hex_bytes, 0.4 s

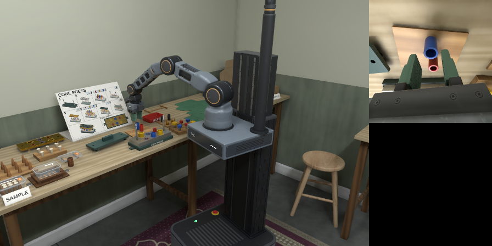R -302 649 1800, 0 100 0, 61 0 79, 36. Base. Camera 733, 0 35 94, 100 1 0

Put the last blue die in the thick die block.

80080895E8008008009E4800800800
